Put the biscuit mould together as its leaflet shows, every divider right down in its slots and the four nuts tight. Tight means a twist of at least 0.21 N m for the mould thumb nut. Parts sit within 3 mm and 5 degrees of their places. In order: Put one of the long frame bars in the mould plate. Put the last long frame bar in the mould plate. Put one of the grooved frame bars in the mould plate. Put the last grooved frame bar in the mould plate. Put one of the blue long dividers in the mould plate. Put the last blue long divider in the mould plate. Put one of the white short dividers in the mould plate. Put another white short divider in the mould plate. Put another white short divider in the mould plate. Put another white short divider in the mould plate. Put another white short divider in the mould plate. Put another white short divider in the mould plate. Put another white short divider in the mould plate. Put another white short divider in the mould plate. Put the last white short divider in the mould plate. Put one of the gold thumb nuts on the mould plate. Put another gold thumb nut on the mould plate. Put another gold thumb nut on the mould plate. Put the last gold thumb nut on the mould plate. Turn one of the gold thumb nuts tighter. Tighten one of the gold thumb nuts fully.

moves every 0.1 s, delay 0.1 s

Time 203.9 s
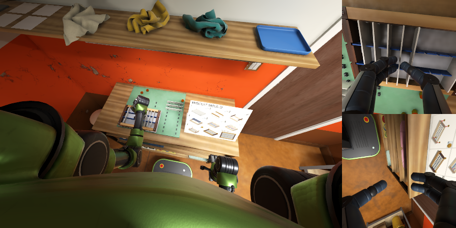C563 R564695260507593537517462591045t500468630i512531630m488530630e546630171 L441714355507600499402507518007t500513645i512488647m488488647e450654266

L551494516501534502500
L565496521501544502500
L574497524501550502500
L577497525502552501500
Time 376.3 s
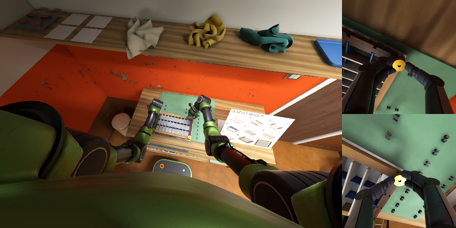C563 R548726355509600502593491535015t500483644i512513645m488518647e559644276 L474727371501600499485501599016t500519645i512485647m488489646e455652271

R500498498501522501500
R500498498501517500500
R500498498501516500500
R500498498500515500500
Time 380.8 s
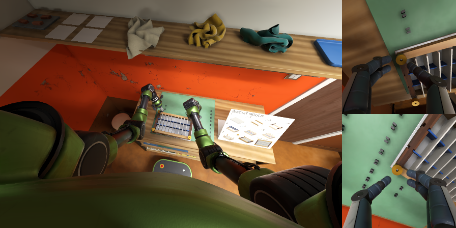C563 R548719356497600498416496446033t500474646i512524647m488524647e552649265 L473720371499600501586501450033t500526646i512476647m488476647e453643297

R500498499503430498500 L500497500500426498500
R500498500503436499500 L500497501501426499500
R501498501503447499500 L500497501501426499500
R501498501503463500500 L500497501501426500500
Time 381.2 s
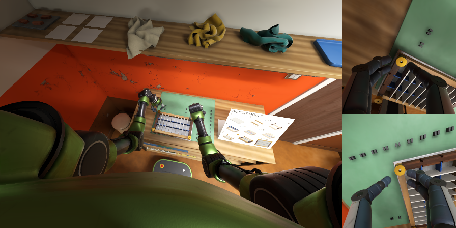C563 R547719356500600498473498404033t500475646i512524647m488524647e555652256 L473719372499600499597501525033t500526646i512476647m488476647e451649285

R501499501502478500500 L500497502502427500500
L501497502502434500500
L501497503503445500500
L501497503503461500500
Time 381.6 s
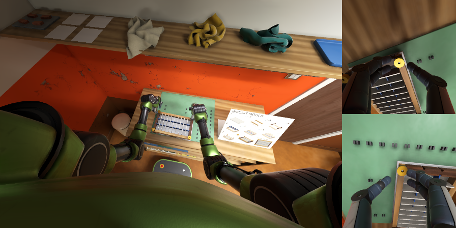C563 R548718357500600500498500400033t500475646i512524647m488524647e556653253 L472719373500600498554502584033t500526646i512476647m488476647e452652274

L501498501502477500500
hold
hold
hold
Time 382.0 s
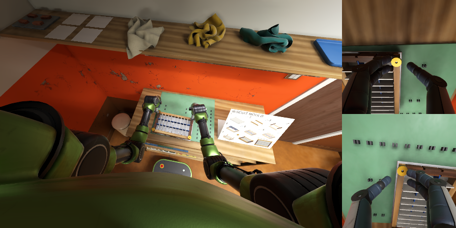C563 R548718357500600500498500400033t500475646i512524647m488524647e556653253 L473718374500600500529500596033t500526646i512476647m488476647e453653272

hold
hold
B496500500
B486500500
B471500500
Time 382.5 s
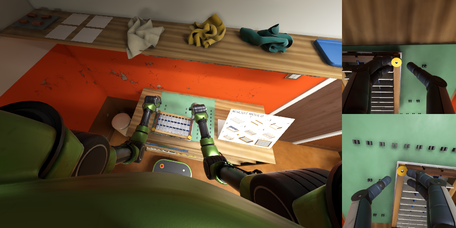C563 R547719356500600500498500400033t500475646i512524647m488524647e556652253 L473719373500600500529500596033t500526646i512476647m488476647e453653271

R500497495501500500500 B457500500
R499496493 B446500500
B439501500
B438501500
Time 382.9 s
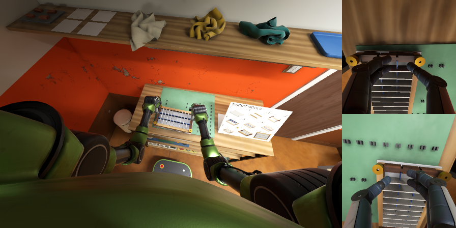C563 R547718355500600500498500400033t500474646i512524647m488524647e556653250 L472719372500600500529500596033t500526646i512476647m488476647e452653268

B441501500
B450500500
B461500500
B476500500
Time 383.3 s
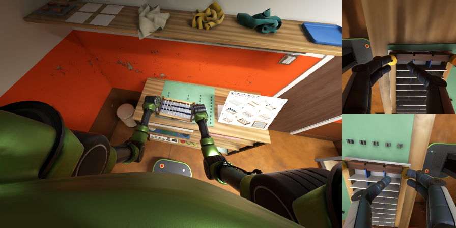C563 R548718358500600501498501400033t500475646i512524647m488524647e557653258 L473718375500600501529499596033t500526646i512476647m488476647e454653276

hold
hold
hold
hold
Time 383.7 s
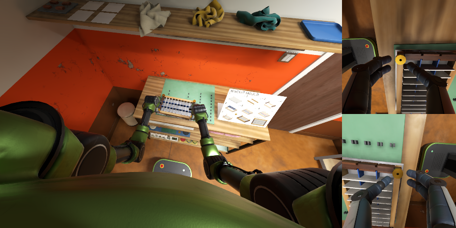C563 R548718357500600501498501400033t500475646i512524647m488524647e556653254 L473718374500600500529500596033t500526646i512476647m488476647e453653273

hold
hold
hold
hold
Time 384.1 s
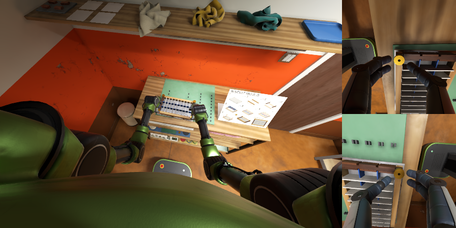C563 R548718357500600501498501400033t500475646i512524647m488524647e556653253 L473718373500600500529500596033t500526646i512476647m488476647e453653271

hold
hold
hold
hold
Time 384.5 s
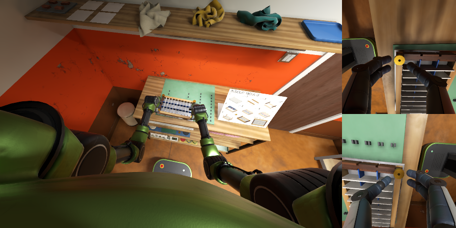C563 R548719357500600501498501400033t500475646i512524647m488524647e556653253 L473719373500600500529500596033t500526646i512476647m488476647e453653271

hold
R500505499 L500505499
R501512500499500500500 L501512501
R501518500 L501518501
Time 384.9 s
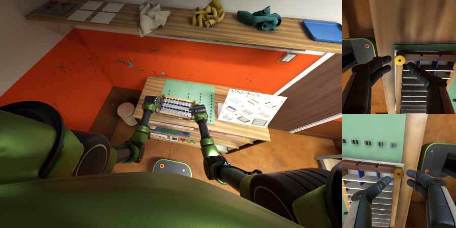C563 R548719357500600501498501400033t500475646i512524647m488524647e556653253 L473719374500600500529500596033t500526646i512476647m488476647e453653272

R501518500 L501518501
R500513499 L500513500
hold
hold
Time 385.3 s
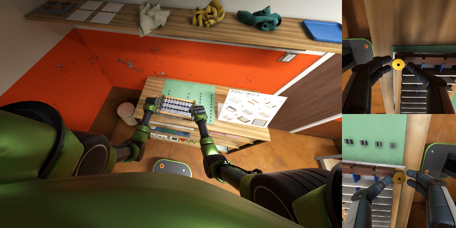C563 R548724357500600500498500400033t500475646i512524647m488524647e556652254 L473724374500600500529500596033t500526646i512476647m488476647e453652273

hold
hold
hold
L500499499500502500500t500495500i500505500m500505500
L500499499500508500500m500506500
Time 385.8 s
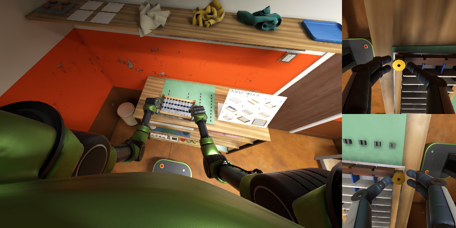C563 R548725357500600500498500400033t500475646i512524647m488524647e556652255 L473725374500600500529500596033t500526646i512476647m488476647e453652273

L500499498500523500500t500495500i500505500m500506500
L501500498500540500500t500495500i500505500m500506500
L501500498500555500500t500499500i500505500m500506500
L501500498500567500500i500505500m500506500
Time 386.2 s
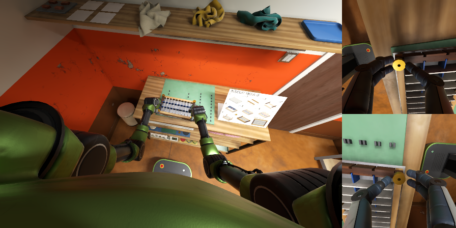C563 R548725357500600500498500400033t500475646i512524647m488524647e556652255 L473725374500600500546500589023t500522646i512481647m488482647e453652274

L501499499500575499500i500503500m500506500
L501498500500580499500t500499499i500500499m500503499
L501498500500581498500t500492497i500505498m500503498
L501498500500582498500t500486495i500509497m500507497
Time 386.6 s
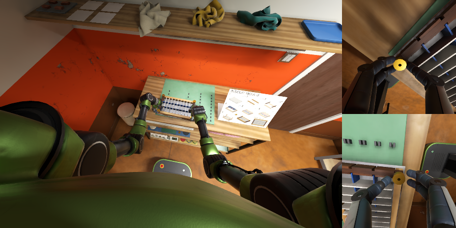C563 R548725357500600500498500400033t500475646i512524647m488524647e556652255 L473725373498600499593502535020t500523646i512484647m488488647e452650283

L501498499500582498500t500482493i500514495m500511495
L501497499499582499500t500484494
L501497499499582500500
L501497498499581500500
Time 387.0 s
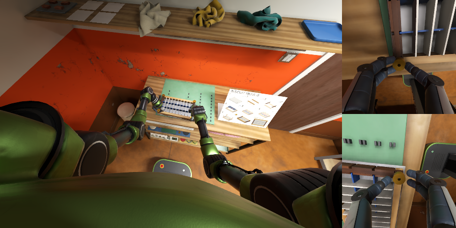C563 R548725357500600500498500400033t500475646i512524647m488524647e556652254 L473725373499600501588501452017t500520645i512484647m488487646e453642298

L501497498499581500500
L501497498498582501500
L501497497499582501500
L500497497499582502500
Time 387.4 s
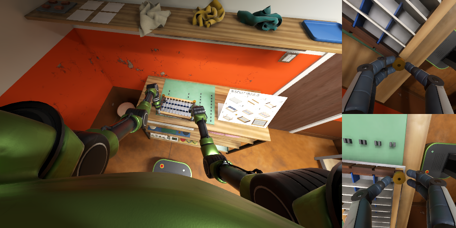C563 R548725357500600500498500400033t500475646i512524647m488524647e556652254 L473725373501600502522502402017t500519645i512484647m488487646e458634311

L500497497499582502500
L500497497500582502500
L500497497500583502500
L500497497500583502500
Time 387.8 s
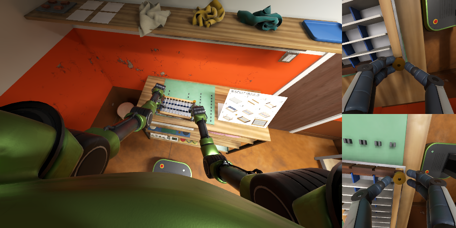C563 R548725356500600500498500400033t500475646i512524647m488524647e556652254 L473725373502600501441502420017t500519645i512484647m488487646e464634309

L500497497501583502500
L499497498501583503500
L499497498502583502500
L499497498502582502500
